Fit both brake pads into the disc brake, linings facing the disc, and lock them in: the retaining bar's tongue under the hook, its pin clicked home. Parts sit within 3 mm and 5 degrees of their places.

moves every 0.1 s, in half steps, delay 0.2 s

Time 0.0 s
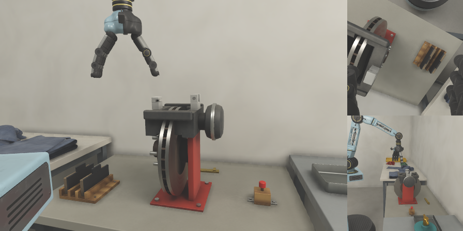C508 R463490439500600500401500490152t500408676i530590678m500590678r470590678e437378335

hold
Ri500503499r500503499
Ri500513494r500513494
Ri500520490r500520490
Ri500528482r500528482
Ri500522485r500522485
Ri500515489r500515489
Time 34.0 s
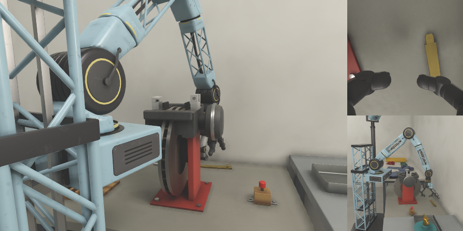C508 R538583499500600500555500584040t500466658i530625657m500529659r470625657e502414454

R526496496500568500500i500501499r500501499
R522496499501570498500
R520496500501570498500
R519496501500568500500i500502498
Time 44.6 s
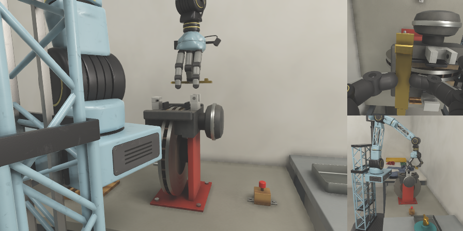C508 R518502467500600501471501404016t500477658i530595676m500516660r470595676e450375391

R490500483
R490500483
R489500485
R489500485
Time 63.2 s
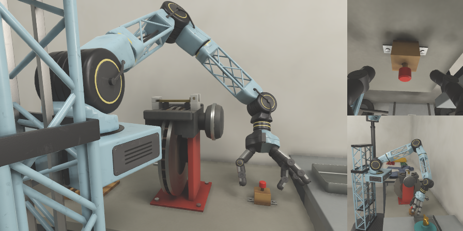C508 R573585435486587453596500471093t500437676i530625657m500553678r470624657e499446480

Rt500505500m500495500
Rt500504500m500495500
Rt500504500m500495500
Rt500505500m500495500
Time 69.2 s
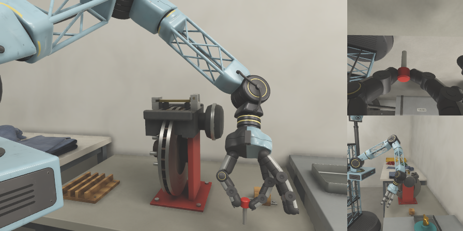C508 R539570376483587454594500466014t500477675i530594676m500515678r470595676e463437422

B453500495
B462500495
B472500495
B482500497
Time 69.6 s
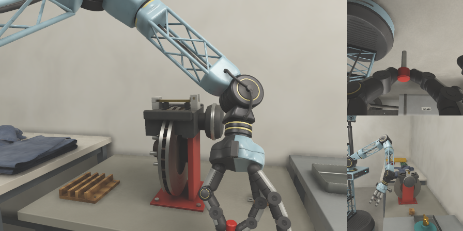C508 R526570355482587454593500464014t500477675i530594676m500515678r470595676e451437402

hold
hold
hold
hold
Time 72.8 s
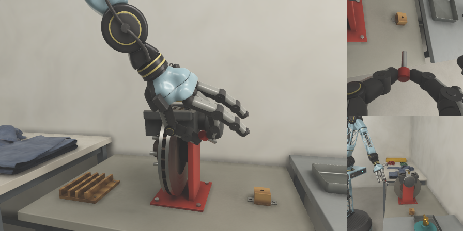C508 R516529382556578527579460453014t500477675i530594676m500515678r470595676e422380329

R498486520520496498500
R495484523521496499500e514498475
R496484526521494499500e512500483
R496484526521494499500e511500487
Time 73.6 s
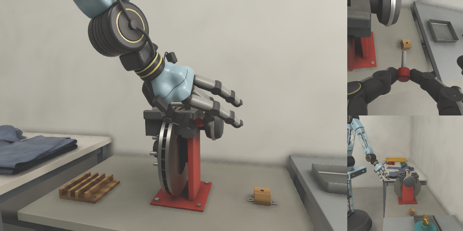C508 R515523392556566550581470449014t500477675i530594676m500515678r470595676e428379320

R493466573539478510500e548514488
R492466584536474514500e552516494
R491470587525472514500
R492484577515472513500
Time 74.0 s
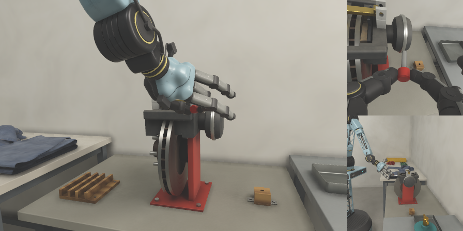C508 R513516405546554570587486453014t500477675i530594676m500515678r470595676e434381318

R495504553508480509500
R499512529503488505500
R500508513
hold
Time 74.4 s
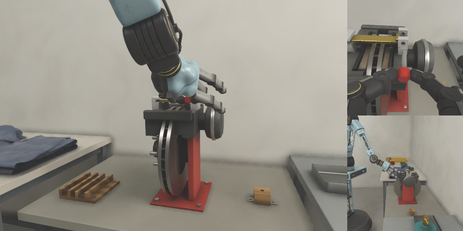C508 R511513420529548583595499468014t500477675i530594676m500515678r470595676e444385318

hold
hold
R501500503
R503500505
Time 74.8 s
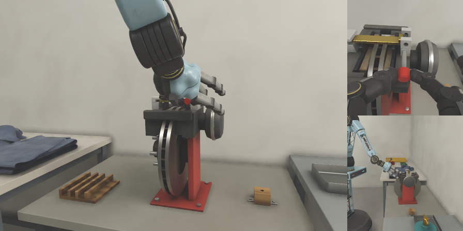C508 R511514422526548584595500470014t500477675i530594676m500515678r470595676e446386319

R506498508
R505496510
R505496510
R505498512
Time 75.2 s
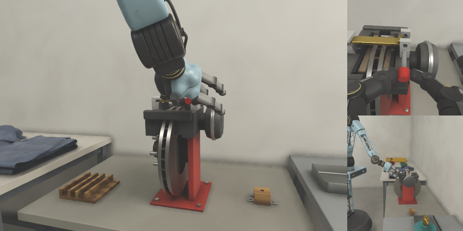C508 R512514423526548584595500470014t500477675i530594676m500515678r470595676e446386319

R505500512
R505498512
R503498511
R503498511
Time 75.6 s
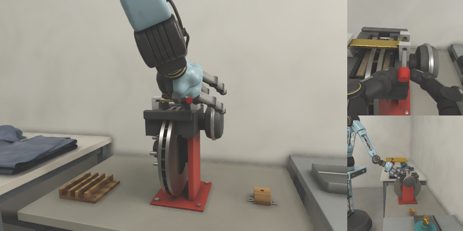C508 R513514425526548584595500470014t500477675i530594676m500515678r470595676e447386320

R503500511
R505500510
R505500510
R505500512
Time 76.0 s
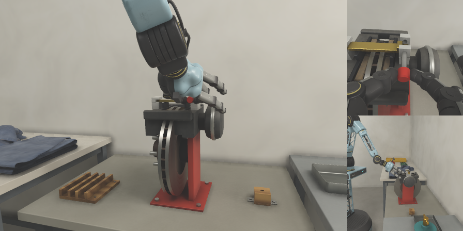C508 R513513428526548584595500470014t500477675i530594676m500515678r470595676e448387321

R503500511
R503500511
R503500511
R503500511
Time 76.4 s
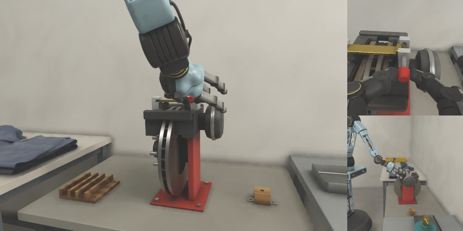C508 R514513430526548584595500470014t500477675i530594676m500515678r470595676e449388322

R505498512
R504498514
R505498516
R506500514
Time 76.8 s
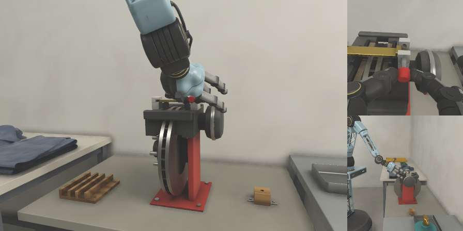C508 R515513431526548583595500470014t500478675i530594676m500515678r470595676e450388323

R506498514
R506500519500502500500
R506500521
R507498523
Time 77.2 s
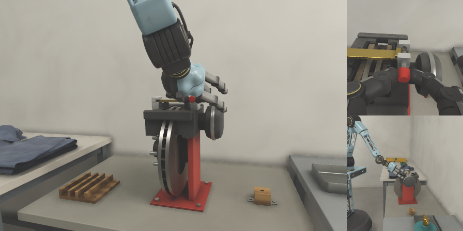C508 R515513433526548583595500470014t500478674i530594676m500515677r470595676e450389323

R509500524500500500500
R508498521
R508500521
R506500519
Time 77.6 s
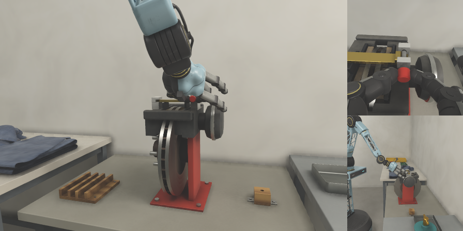C508 R516513436527549583595500470014t500478674i530594676m500515677r470595676e451389325

R506500519
R506500519
R508500521
R508500526
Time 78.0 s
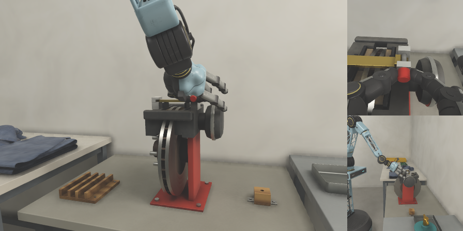C508 R517513438527549583595500470014t500478674i530594676m500515677r470595676e452390326

R512498529
R512498533
R501502503500500500500
R499500502
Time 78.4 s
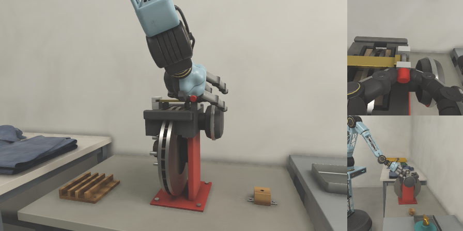C508 R517514438527549583595500469014t500477674i530594676m500514676r470595676e452390326

hold
hold
hold
hold
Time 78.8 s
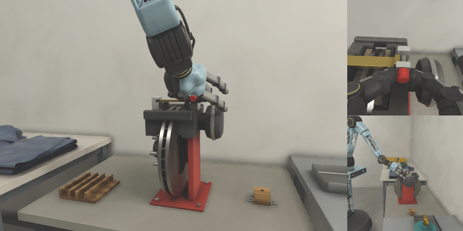C508 R517514438527549583595500469014t500476674i530594676m500514676r470595676e452390326

R500498500
R497498497
R497498495
hold
hold
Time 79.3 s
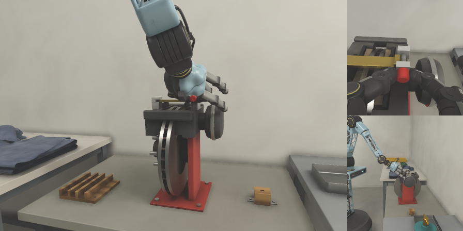C508 R517514438527549583595500469014t500476675i530594676m500514677r470595676e452390325

R499498497t500514495m500478490
Rt500500499m500499500
Rt500499500m500501500
hold
R498500499t500500499
Rt500499500i500502499m500500499r500502499
R500500500t500495500i500506498m500505500r500505498
R499496497t500489501i500517491m500514500r500517491
R497484491t500484501i500520489m500518501r500520488
R492466479t500488501i500519488m500513501r500519488
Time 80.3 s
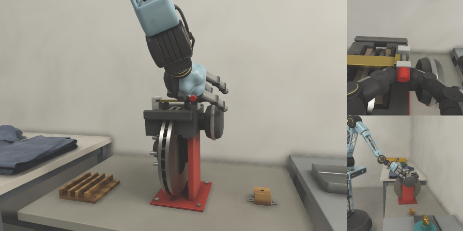C508 R517513438527549583595500469021t500473675i530596675m500518677r470596675e452390325

R490446465t500495500i500514490m500506500r500514490
R486434458t500501500i500510492m500501500r500510492
R485430455t500503500r500506495
R486432458t500504500
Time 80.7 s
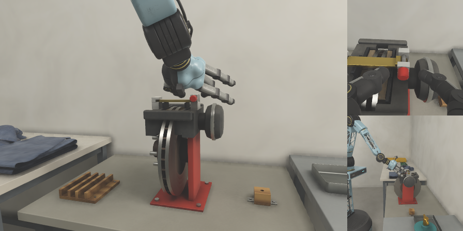C508 R516509435527549583595500469049t500461676i530616664m500533678r470616664e446386321

R488444465
R493460475i500501499
R498480487
R499492496
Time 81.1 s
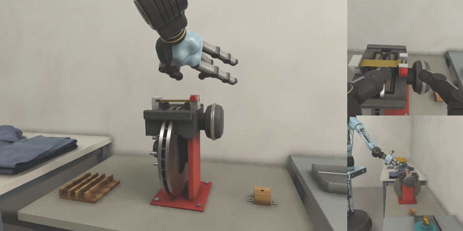C508 R513494425527549583595500469046t500464676i530624658m500533678r470624657e432380313

R500500500
hold
hold
hold
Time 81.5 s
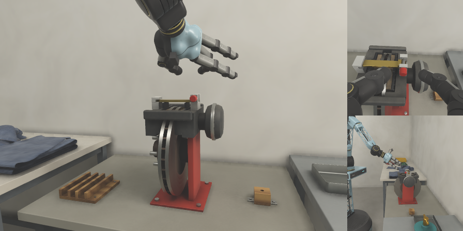C508 R512491423527549583595500469046t500464676i530624657m500533678r470624657e429379311

hold
hold
hold
hold
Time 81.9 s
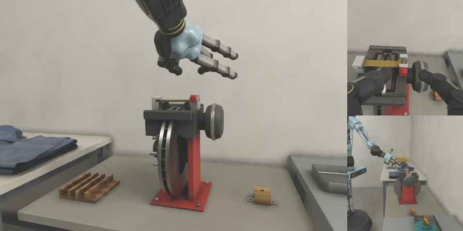C508 R512491423527549583595500469046t500464676i530624657m500533678r470624657e429379311

hold
hold
hold
hold
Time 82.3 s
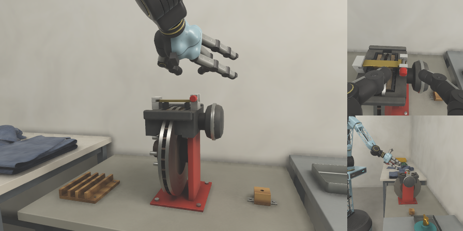C508 R512491423527549583595500469046t500464676i530624657m500533678r470624657e429379311

done
